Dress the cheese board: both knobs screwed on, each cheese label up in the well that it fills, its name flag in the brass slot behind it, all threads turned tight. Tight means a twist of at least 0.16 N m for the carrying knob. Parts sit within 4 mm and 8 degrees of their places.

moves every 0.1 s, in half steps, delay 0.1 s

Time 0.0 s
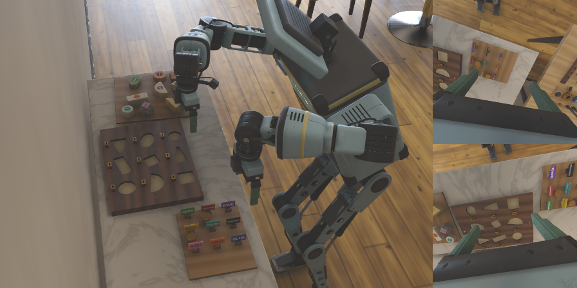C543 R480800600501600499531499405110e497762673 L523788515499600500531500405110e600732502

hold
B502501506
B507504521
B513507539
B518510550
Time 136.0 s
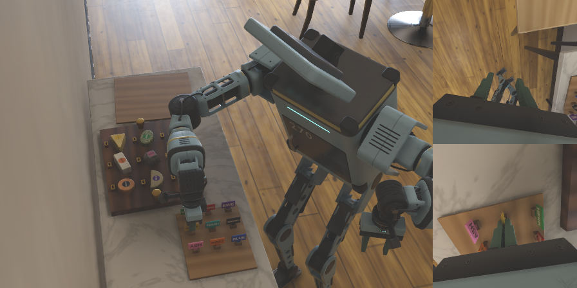C543 R484850530500600500479500598003e477796606 L612819484500600500401500515048e688780492

R449428564501528498500e465462562
R427460588501538498500
R417486597500542500500
R416500600500544500500
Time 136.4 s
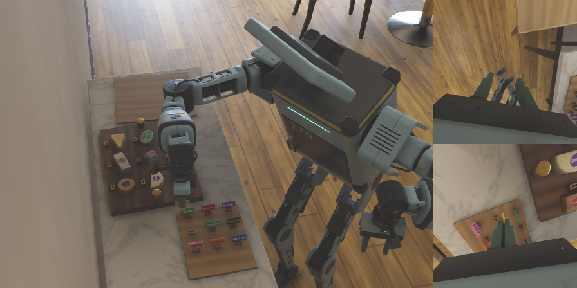C543 R475834541500600500496500600003e470788618 L613819484500600500401500515048e688780492

R417500598500546500500
R417502598503546499500
R417502598503544499500
R417500598500544500500
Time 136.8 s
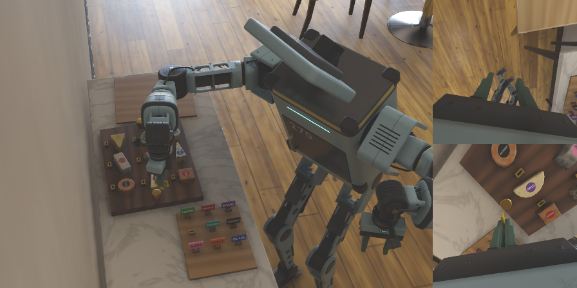C543 R455835566500600500534500594003e465789643 L613819484500600500401500515048e688780492

R416500600499544502500
R418500601500544500500e503490574
R418500599500546500500
R417500598500546500500
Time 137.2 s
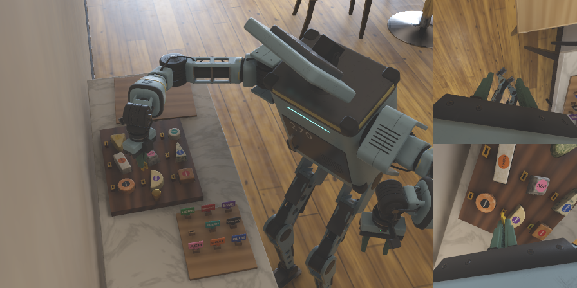C543 R439835585500600500559500581003e465788656 L612819484500600500401500515048e688780492

R417502598500544500500
R417500598502544501500
R417500598502544501500
R417502598500544500500
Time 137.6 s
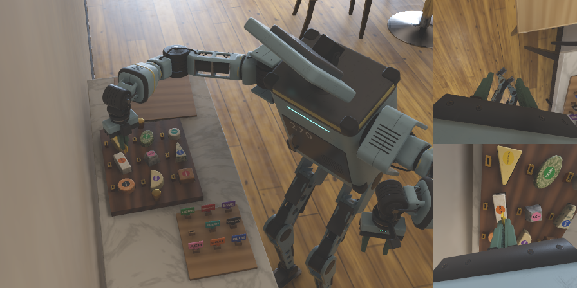C543 R421835606500600500583500556003e467787667 L612819484500600500401500515048e688780492

R420506595500544500500
R439520575501534503500
R459532550501522503500
R478524524502512501500
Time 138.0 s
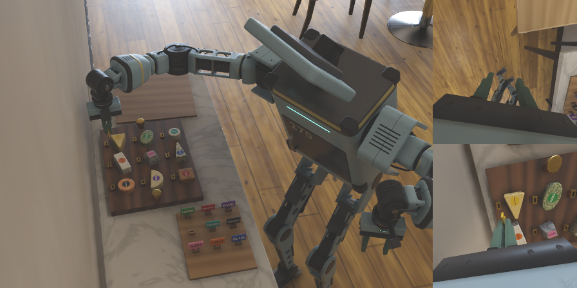C543 R405837627500600500596500527003e468788670 L612819484500600500401500515048e688780492

hold
hold
R500500500
R500504500
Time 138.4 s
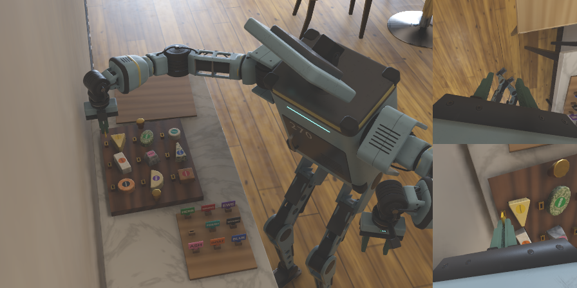C543 R403839629500600500597500524003e468788669 L612819484500600500401500515048e688780492

R498516499
R497528497499498502500
R497530497
R498526499
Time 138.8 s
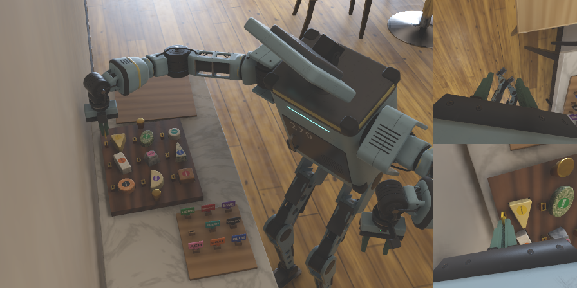C543 R402843629500600500597500524003e468789669 L612819484500600500401500515048e688780492

R500524500
R500520500
R500520500
R500518500
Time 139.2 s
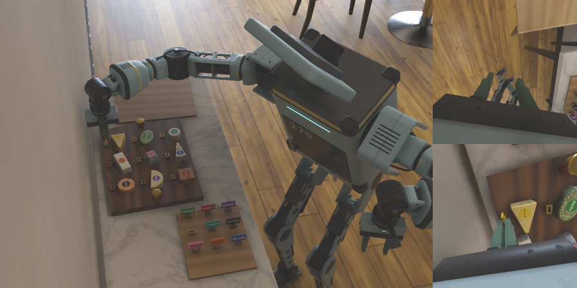C543 R402848629499600500597501525003e468791669 L612819484500600500401500515048e688780492

R500512500
hold
hold
R500502500501500498513
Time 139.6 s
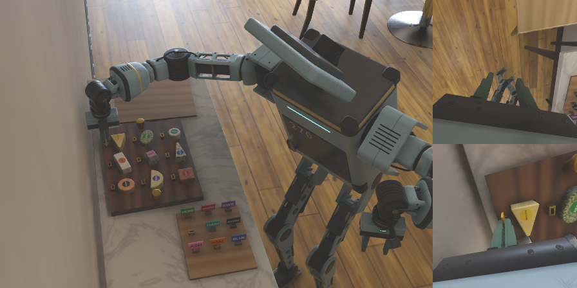C543 R402850629499600500597501525003e468792669 L613819484500600500401500515048e688780492

hold
hold
hold
R500478500
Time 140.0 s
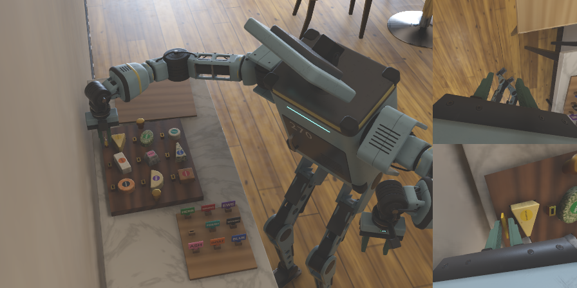C543 R402850629500600500597500525016e468792668 L612819484500600500401500515048e688780492

R500442500
R523434475500490500500e501472509
R566464429500472500500e503482514
R593492399500460500500
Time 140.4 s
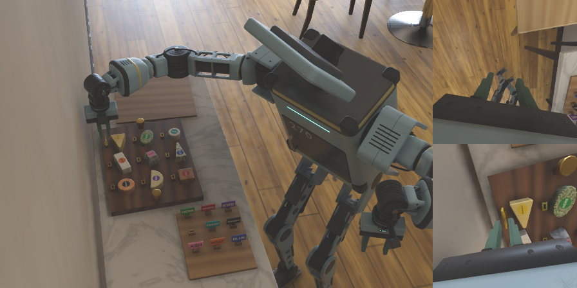C543 R406840625500600500595500530016e468788670 L612819484500600500401500515048e688780492

R596500396500458500500
R592500401500460500503
R592502403499460497500
R592502403499462497500
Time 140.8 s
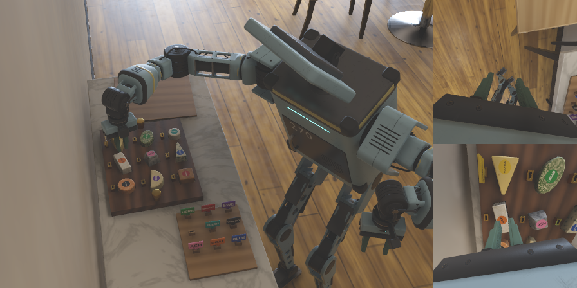C543 R423840605499600500584501554019e468789668 L612819484500600500401500515048e688780492

R592500403500462500500
R590500402500462500500e492502439
R589500404500462500500e493498431
R591498405500462500500
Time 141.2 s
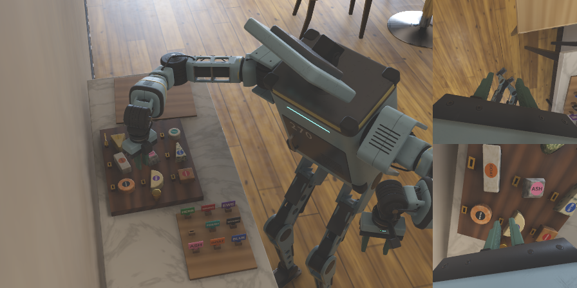C543 R443840584499600500565500576019e466790657 L612819484500600500401500515048e688780492

R591500405501462498500
R590498402499460497500
R590500402498460499500
R589500404500462500500
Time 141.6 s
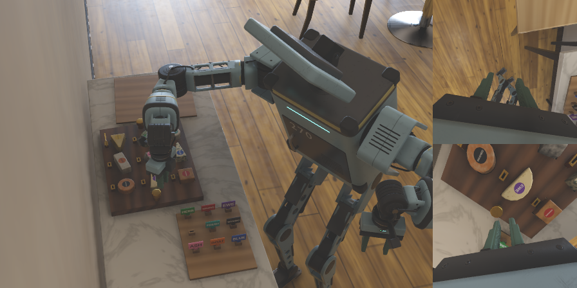C543 R462840563500600500541500591019e465791640 L612819484500600500401500515048e688780492

R591500405500462500500
R591500405500462500500
R589500404500462500500e541492400
R591500405500462500500
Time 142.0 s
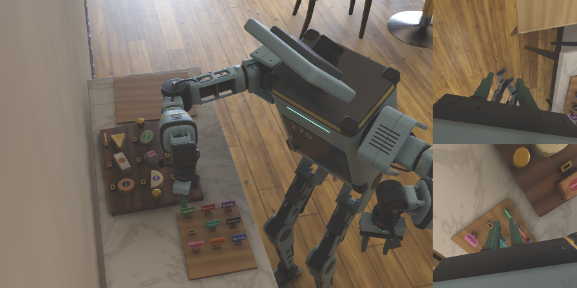C543 R481840542500600500513500599019e471792618 L612819484500600500401500515048e688780492

R591500405498462499500
R580508415498466499500
R562516434499474502500
R540518458499484502500
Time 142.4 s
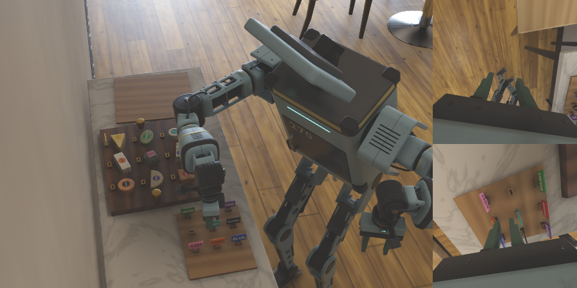C543 R500841522500600500486500599019e482790597 L613819484500600500401500515048e688780492

R516510481498492499500
hold
R499500502
hold
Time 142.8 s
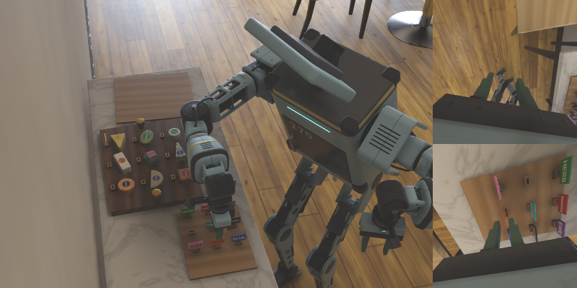C543 R505843516500600500478500598019e487791591 L612819484500600500401500515048e688780492

R500506500500502500500
R500518500
R501528503
R501528503
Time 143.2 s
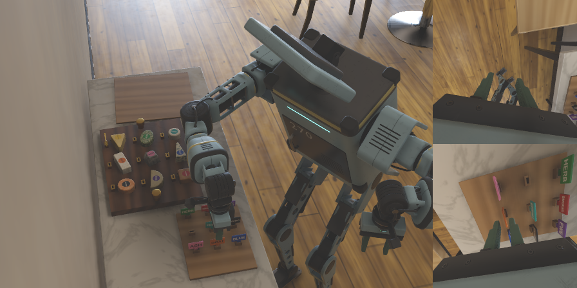C543 R505845517500600500479500598019e487792591 L613819484500600500401500515048e688780492

R500526500
R498526499
R500524500
R500518500
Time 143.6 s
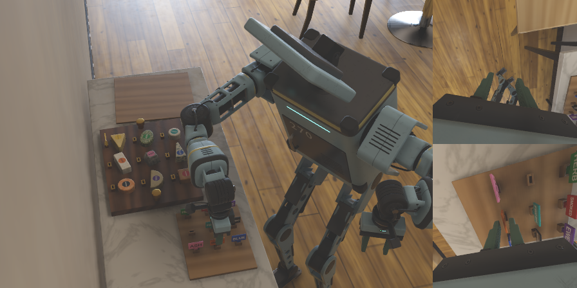C543 R505851517500600500479500598019e487795592 L612819484500600500401500515048e688780492

R501510498
R500504500
hold
hold
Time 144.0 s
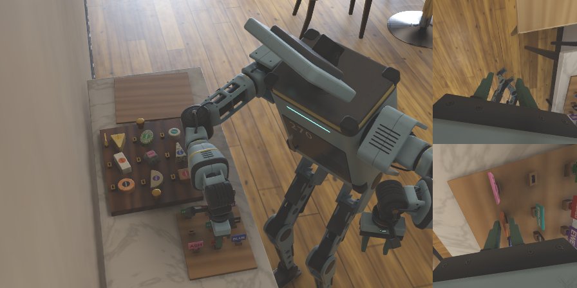C543 R505853517500600500479500598019e488796592 L612819484500600500401500515048e688780492

R500500500500500500481
hold
hold
hold
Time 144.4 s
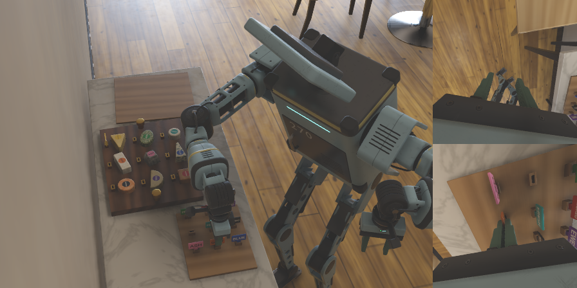C543 R505853517500600500479500598003e487797592 L612819484500600500401500515048e688780492

hold
hold
R500456500
R494414504500504500500
R468406526500514500500
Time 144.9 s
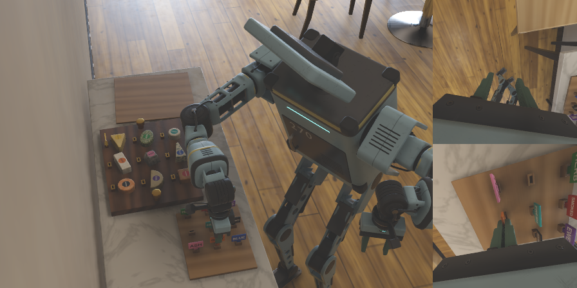C543 R505847517500600499479501598003e487795592 L612819484500600500401500515048e688780492

R440428554500528500500
R416458572500538500500
R404486581501542498500
R403500584503544499500
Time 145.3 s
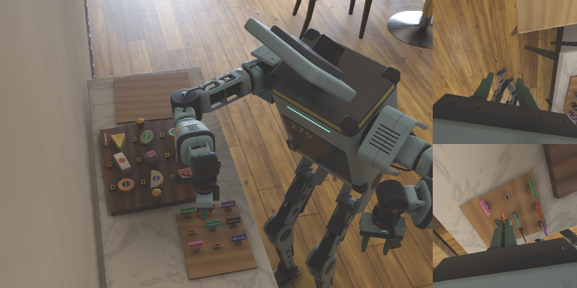C543 R491834529499600499501501600003e479788602 L612819484500600500401500515048e688780492

R403502584502544501500
R403500584500546500500
R403500584500546500500
R403500584500544500500
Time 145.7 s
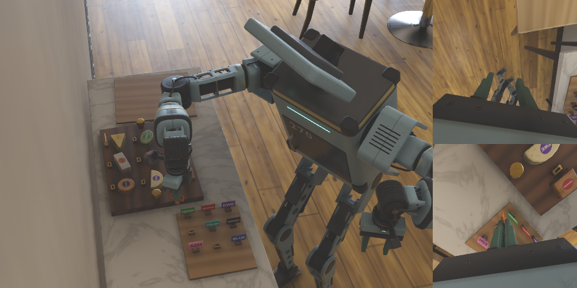C543 R470834547500600499534501594003e469789621 L613819484500600500401500515048e688780492

R401502584500544500500e482494579
R403500584500544500500
R403498584500544500500
R403500584500544500500
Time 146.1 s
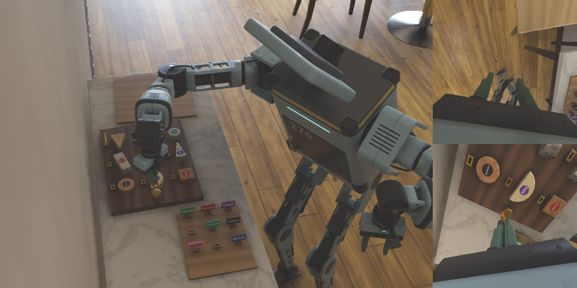C543 R450834566500600499563500578003e465788639 L612819484500600500401500515048e688780492

R401502584500544500500
R403500584502544501500
R403500584502544501500
R403502583500544500500
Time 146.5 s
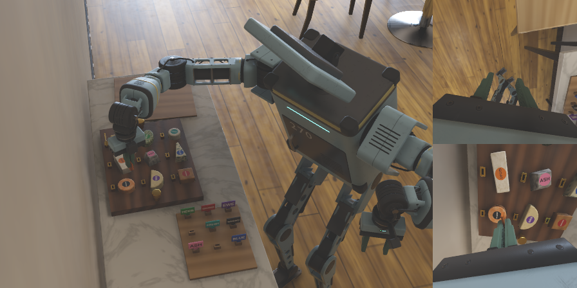C543 R429834584500600500585500553003e465788650 L612819484500600500401500515048e688780492

R407506580500544500500
R426520563499534502500
R451532543501522503500
R475524520501512503500
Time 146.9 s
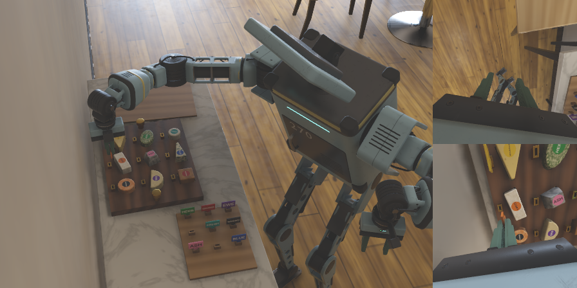C543 R411837600500600499596500527003e465788654 L612819484500600500401500515048e688780492

R492508505
R500500500500500500500
hold
R501502498
R499516497
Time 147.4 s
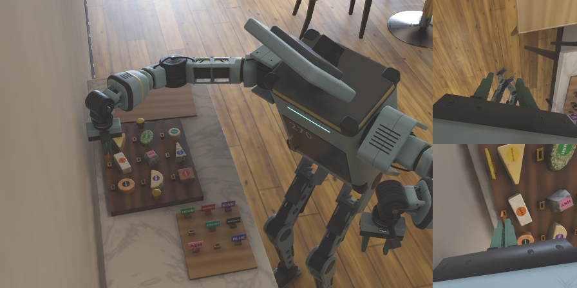C543 R409839601500600500597500524003e465789654 L613819484500600500401500515048e688780492

R499528497
R499532497
R500526500
R500522500
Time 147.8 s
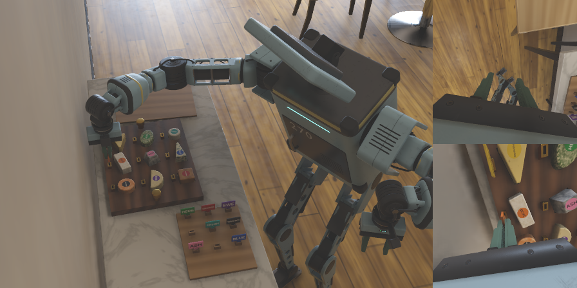C543 R409844601500600500597500524003e465791653 L612819484500600500401500515048e688780492

R500520500
R500520500
R500518500
R500512500
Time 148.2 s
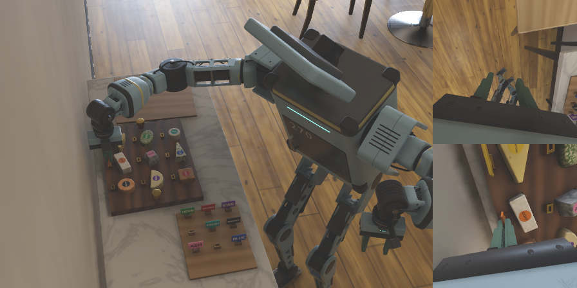C543 R409849601500600500597500524003e465793653 L612819484500600500401500515048e688780492

hold
hold
R500502500500500500513
hold
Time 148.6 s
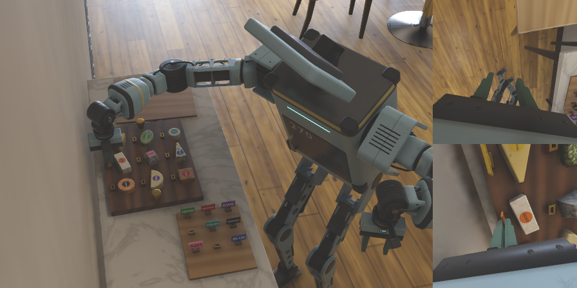C543 R409850601500600500597500524006e466793653 L613819484500600500401500515048e688780492

hold
hold
R500478500
R500442500e497470501
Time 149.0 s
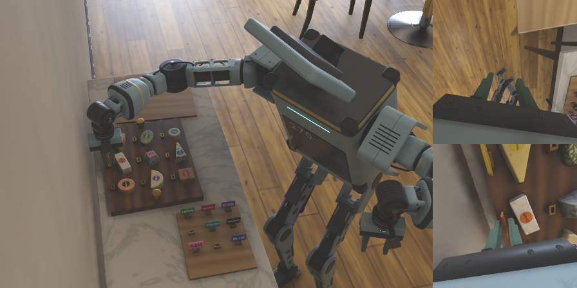C543 R409850601500600500597500524016e466793653 L612819484500600500401500515048e688780492

R527434485500488500500
R577464457500468500500
R611494436500454500500
R619500433500452500500
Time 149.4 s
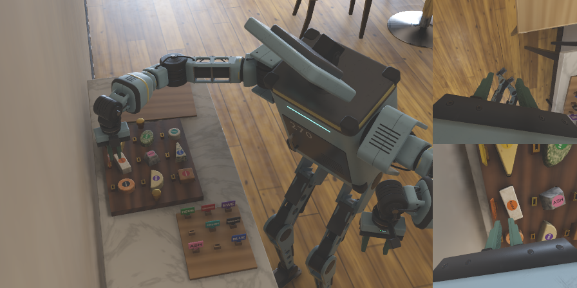C543 R420840595500600500592500539016e465789656 L613819484500600500401500515048e688780492

R619502433501452498503
R617502432501452498500
R617500432501452498500e498500467
R616500434500454500500e497498458
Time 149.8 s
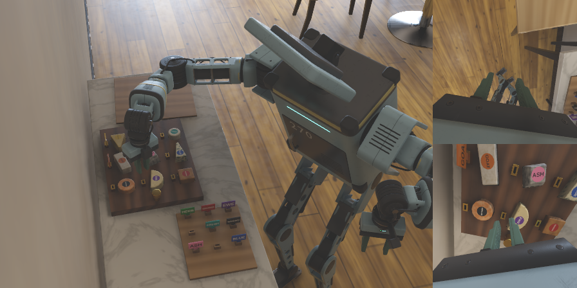C543 R448840578500600500570500572019e465790653 L612819484500600500401500515048e688780492

R617500432500454500500e499502448
R619502433501452498500e501506436
R616498434501452498500
R616500434501452498500
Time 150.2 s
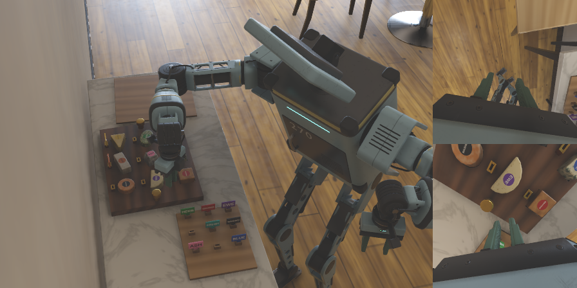C543 R470840566500600500545500590019e465791644 L612819484500600500401500515048e688780492

R617500432498454499500
R616500434498454499500
R616500434500454500500
R616500434500452500500
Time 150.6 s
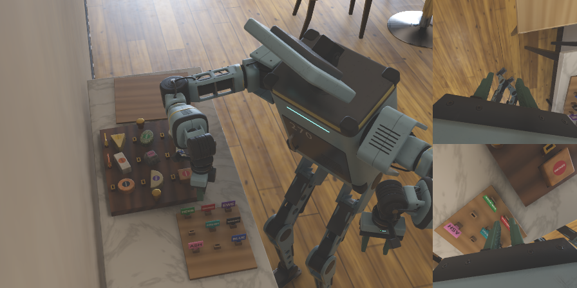C543 R494840551500600500511500599019e468792626 L612819484500600500401500515048e688780492

R610504438500456500500e543496407
R589514449500464500500
R561520464501474498500
R530516484
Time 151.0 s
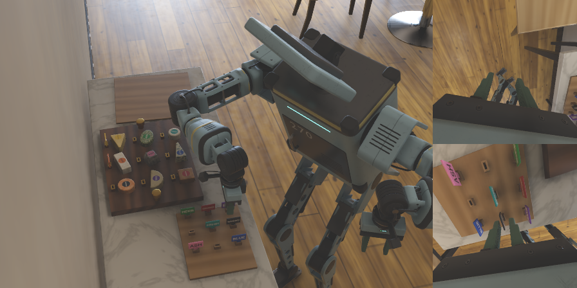C543 R517843538500600501479499598019e478793604 L613819484500600500401500515048e688780492

R508504495498498499500
R500500500
hold
hold
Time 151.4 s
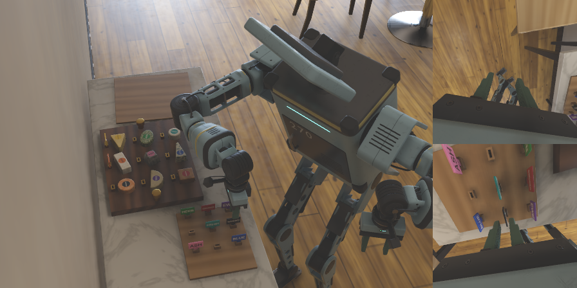C543 R518843537500600500478500598019e478793603 L612819484500600500401500515048e688780492

R499510502
R499522502
R499528502500498500500
R500526500
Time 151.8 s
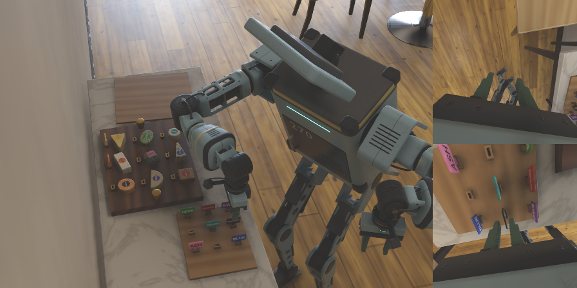C543 R518846538500600500478500598019e478795603 L612819484500600500401500515048e688780492

R500524500
R500524500
R500522500
R500516500
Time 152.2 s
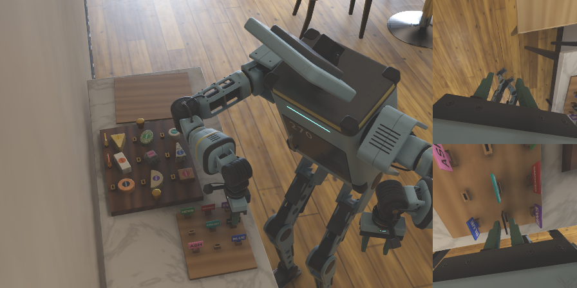C543 R518852538500600500478500597019e479798604 L612819484500600500401500515048e688780492

R500508500
hold
hold
R500500500500500500481
hold
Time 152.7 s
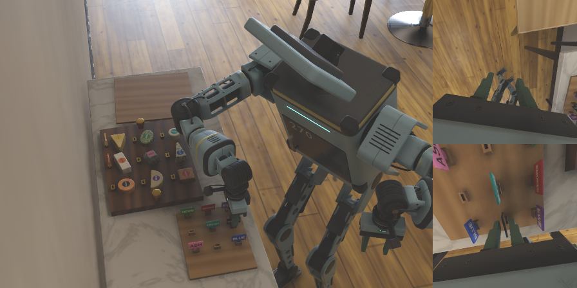C543 R518853538500600500478500597019e479799604 L612819484500600500401500515048e688780492

hold
hold
hold
hold
R500458500
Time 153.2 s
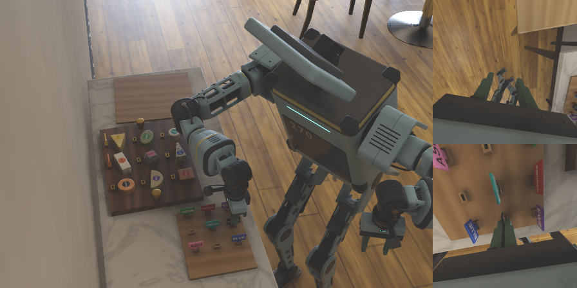C543 R518853538500600500478500597003e479799604 L612819484500600500401500515048e688780492

R495418502500504500500
R465408512500516500500
R430426524500530500500
R401458534500542500500
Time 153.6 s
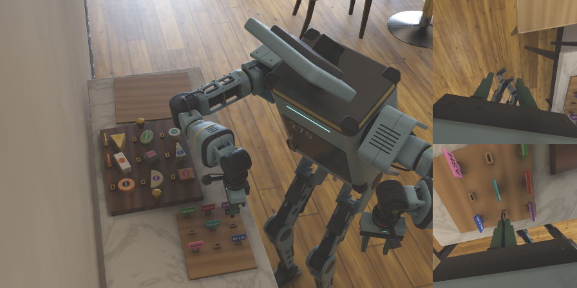C543 R513838539500600500485500599003e475790608 L613819484500600500401500515048e688780492

R388486540500548500500
R383498540501550498500
R381500540500550500500
R383500540500552500500e480492563
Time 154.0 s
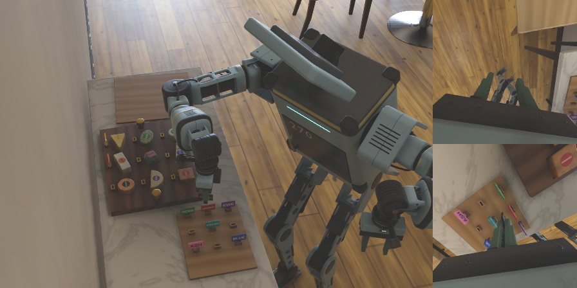C543 R492834547501600500516500599003e470790620 L612819484500600500401500515048e688780492

R383500540500552500500
R383500540500550500500
R383502540502550501500
R381500540501550503500
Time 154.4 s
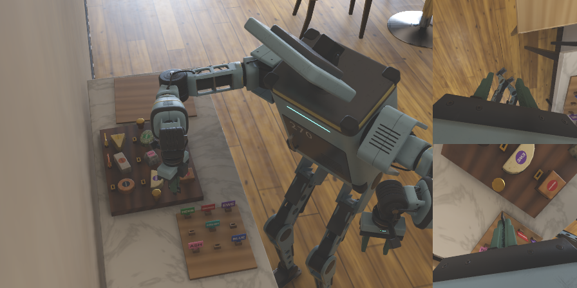C543 R467834556501600500552500586003e467789632 L612819484500600500401500515048e688780492

R381498540499550502500
R383498542499552502500
R383500540500552500500
R384502538500550500500
